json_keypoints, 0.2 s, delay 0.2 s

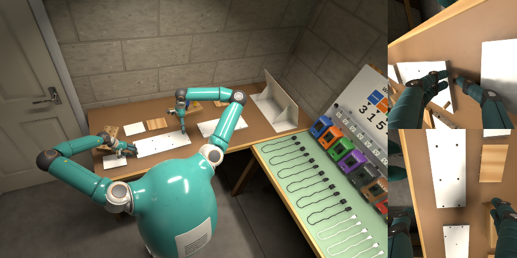R 412 -246 174, 1 -1 -100, 99 -13 1, 126, tips 0 -81 142, 12 79 144, -12 80 144. L 414 59 27, -16 -57 -81, 29 76 -59, 14, tips 0 16 146, 12 -15 147, -12 -15 146. Base. Camera -363 252 1234, 50 -40 -77, -50 -85 12
{"right": {"points": [410.4, -245.6, 293.7, 339.2, -236.5, 172.9, 484.0, -256.2, 174.4], "thumb": [0.0, -81.0, 142.0], "index": [11.5, 79.4, 143.6], "middle": [-11.5, 79.8, 143.6]}, "left": {"points": [432.9, 127.4, 123.4, 419.1, 71.6, 16.7, 409.5, 46.1, 36.6], "thumb": [0.0, 15.9, 145.7], "index": [11.5, -14.7, 146.8], "middle": [-11.5, -15.2, 146.4]}, "base": [0.0, 0.0, 0.000]}

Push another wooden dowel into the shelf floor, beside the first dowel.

{"right": {"points": [410.4, -245.4, 293.5, 339.4, -236.3, 172.8, 483.8, -255.9, 174.3], "thumb": [0.0, -81.6, 141.8], "index": [11.5, 79.2, 143.5], "middle": [-11.5, 79.9, 143.3]}, "left": {"points": [434.6, 131.9, 140.3, 421.3, 76.8, 33.1, 411.4, 50.9, 53.2], "thumb": [0.0, 15.4, 145.5], "index": [11.5, -14.6, 146.8], "middle": [-11.5, -15.1, 146.3]}, "base": [0.2, 0.0, 0.000]}
